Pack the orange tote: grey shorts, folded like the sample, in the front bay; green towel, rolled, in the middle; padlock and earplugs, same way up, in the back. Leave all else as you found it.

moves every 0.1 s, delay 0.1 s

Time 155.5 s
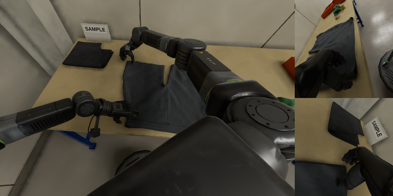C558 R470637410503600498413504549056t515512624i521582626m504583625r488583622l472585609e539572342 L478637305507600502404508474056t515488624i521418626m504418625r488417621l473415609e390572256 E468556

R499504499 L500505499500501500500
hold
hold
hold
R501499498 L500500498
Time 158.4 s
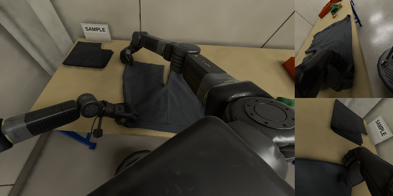C558 R470642410503600498412504548039t515520624i521578625m504571625r488570622l472570609e536575341 L479642305507600502403507476044t515488624i521430626m504430625r488430621l473426609e392574257 E468556

Rt500504500m500496500r500494500l500495500 Li500506500m500505500r500504500l500505500
Rt500504500i500495500m500496500r500494500l500495500 Li500506500m500505500r500504500l500505500
Rt500504500m500495500r500494500l500495500 Li500507499m500505500r500504500l500505500
R502504498t500505500i500495500m500495500r500494500l500495500 Li500507499m500505500r500504500l500505500
Rt500505500i500494500m500495500r500494500l500495500 Li500507500m500505500r500504500l500505500
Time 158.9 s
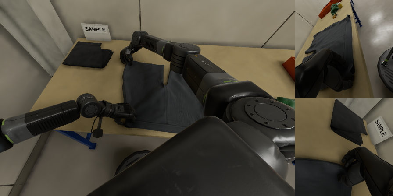C558 R470642410503600498412504547031t515525624i521576626m504564625r488561622l472562609e536575341 L479642306507600502403507476036t515489624i521439626m504437625r488436621l472433609e392575257 E468556

Rt500505500m500495500r500494500l501495500 Li500505500m500505500r500504500l500505500
R502503497t500505500i500494500m500495500r500494499l501495500 Li500505500m500506500r500504500l500505500
Rt500506500i500493500m500495500r500494499l500495500 Li500507499m500506499r500505500l500505500
Rt500506500i500493500m500495500r500494500l500495500 Lm500506499r500505500l500506500
Rt500506499i500492499m500495500l500495500 Li500506499m500506499r500505500l500506500
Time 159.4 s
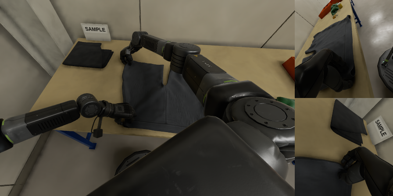C558 R470642410503600498412504548019t515531625i521573626m504557625r488552621l472555609e536575341 L479642306507600502403507476029t515489624i521447626m504444626r488443622l472441609e391575257 E468556

Rt500507499i500491499m500495500r500495500l500495500 Li500505499m500505500r500505500l500506500
Rt500507499i500492499m500495500 Li500505499m500505500r500505500l500506500
Rm500495500 Lm500505500r500505500l500505500
Rt500501500i500495500m500494500 Lt500491500i499500500m500501500r500505500
Ri500496500m500495499 Lt500479498i499505498m501504498
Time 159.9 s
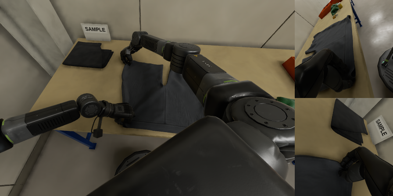C558 R470642410504600498412504547007t515535625i521563625m504551626r488547622l472549609e536575342 L479642306507600502403507476023t515488624i522453625m504450626r488450622l472450610e391575257 E468556

Ri500495500 Lt502467493i498512494m501508496
Ri500495500m500499499 L499502498t503459486i498518490m501512494
Ri500495500 L499502498i498514492m501512495
Ri500494500 Lt503468488
Ri500494499 L500502499
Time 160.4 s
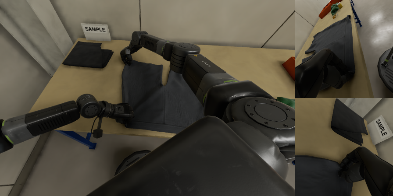C558 R470642410504600498412505547004t515534625i521557626m504550626r488547622l472549609e536575341 L479642305507600502403507476000t515470623i521455624m505456623r488453622l472451609e391575257 E468556

Ri500493499 Lt503469487
Ri500493499 Lt503469487
hold
Rt500504499i500496499m500498499
Rt501518495i499492497m501494498
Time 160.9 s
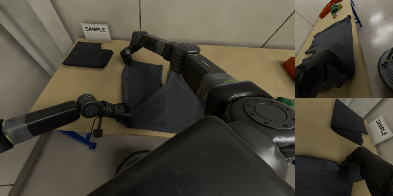C558 R470642410504600498412505547002t515533625i521551626m504550626r488547622l472549609e536575342 L479642306507600502403508476000t516469623i521454624m504456624r488453622l472451609e392575257 E468556

Rt503530488i499486493m501491495
Rt505539481i498481490m501488493
Rt505539481
Ri496482491
R501502498 L500502498
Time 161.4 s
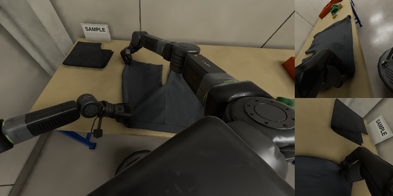C558 R470642410504600498412505547000t516536625i522550626m507550626r488547622l472549609e536575342 L479642306507600502403507476000t516469623i521454624m504456624r488453622l472451609e391575257 E468556

hold
R501503498
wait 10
R501497498500499499500 L500499498
R502491498 L501494498
R503483498m497486493 L502488498
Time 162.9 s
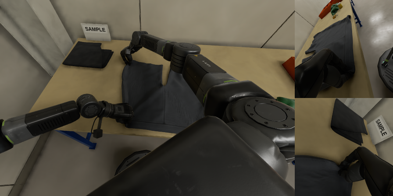C558 R470642410504600498412505547000t516536625i522550626m508551626r488547622l472549609e536575342 L479642305507600502403507476000t516468623i521454624m504456624r488453622l472451609e391575257 E468556

R504475498 L503483498
R506470497 L503480498500500501500
R508467497 L503479498
R510468497499499499500 L505479497m501507496
R511469497 L505481497
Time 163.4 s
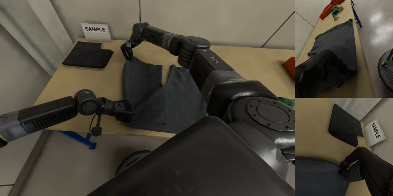C558 R473631409505600498412505547000t516537625i522550626m507550627r488547622l472549609e544570343 L480634305506600502403507476000t516468623i521454624m504456624r488453622l472451609e391571258 E468556

R512470497 L505483497
R515471496e519486502 L505484498
R517472496e521486500 L507485497
R519473496e522486499 L507486497
R520475495500500500500 L507487497e502490505
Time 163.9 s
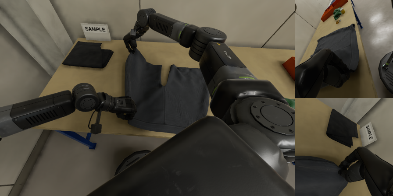C558 R480616408506600497412506546000t516537625i522550626m507550627r488547622l472549609e554563344 L483626304506600501403507476000t516468623i521454624m504456624r488453622l472451609e391566259 E468556

R520477495 L507488497
R520478495 L507490496
R519481496 L507492497
R516485496 L505494497
R512489497 L504496498
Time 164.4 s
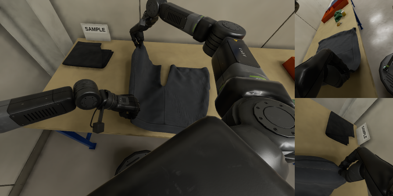C558 R490605406505600498412506546000t516537625i522550626m507550627r488547622l472549609e564558343 L487621303506600501403506476000t516468623i521454624m504456624r488453622l472451609e392563262 E468556

R506493497 L502497498
hold
hold
hold
hold
hold
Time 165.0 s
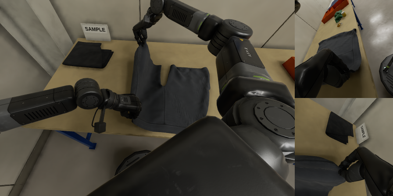C558 R493603405506600497412506546000t516537625i522550626m507550627r488547622l472549609e567557342 L488620303506600501403507476000t516468623i521454624m504456624r488453622l472451609e393562262 E468556

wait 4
B499499500
B495494500
B488485500
L502499498 B480474500
R505498499 B473464500
B467456500
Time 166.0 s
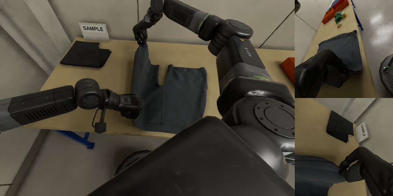C558 R494603405506600497412507546000t516537625i522550626m507550627r488547622l472549609e570557342 L489620303507600501403507476000t516468623i521454624m504456624r488453622l472451609e395562262 E468556

B464451500
B461448500
B461448501
B463450501
B466455500
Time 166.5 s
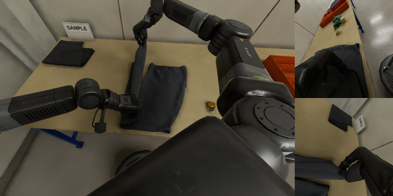C558 R493603406505600497412506546000t516537625i522550626m507550627r488547622l472549609e567557342 L488620303506600501403506476000t516468623i521454624m504456624r488453622l472451609e393562262 E468556

B470461500
B477470500
B485479500
B492489500
hold
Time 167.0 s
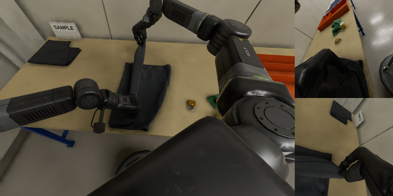C558 R492603406505600497412506546000t516537625i522550626m507550627r488547622l472549609e565557343 L487620303506600502403506476000t516468623i521454624m504456624r488453622l472451609e390562262 E468556

hold
hold
hold
hold
hold
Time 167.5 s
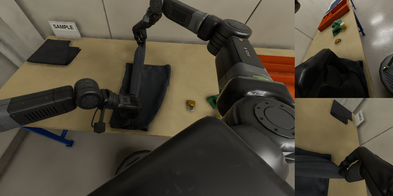C558 R493603406506600497412506546000t516537625i522550626m507550627r488547622l472549609e567557342 L488620303507600501403507476000t516468623i521454624m504456624r488453622l472451609e393562262 E468556

hold
hold
hold
hold
hold
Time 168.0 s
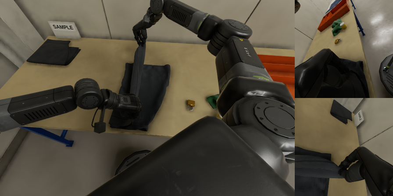C558 R493603406506600497412506546000t516537625i522550626m507550627r488547622l472549609e567557342 L488620303506600501403507476000t516468623i521454624m504456624r488453622l472451609e393562262 E468556

R505500498501500502500 L502500498500500501500
R510501498502500503500 L503501498500500502500
R516504498503500505500 L505502498500499503500
R520506498503499507500 L506503497499499503500
R523508497504499508500 L507504497499499504500
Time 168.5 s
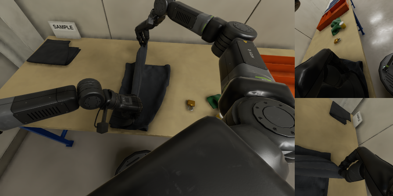C558 R497604406502600500411502546000t516537625i522550626m507550627r488547622l472549609e572558341 L489621303504600501403504475000t516468623i521454624m504456624r488453622l472451609e394562264 E468556

R524509497504499508500 L508505497499499505500
R525510497504499508500 L508506497499499505500
R525511498504499509500 L508506496499499505500
R524512497504499509500 L508506497499499505500
R524512497504499508500 L508506497499499505500
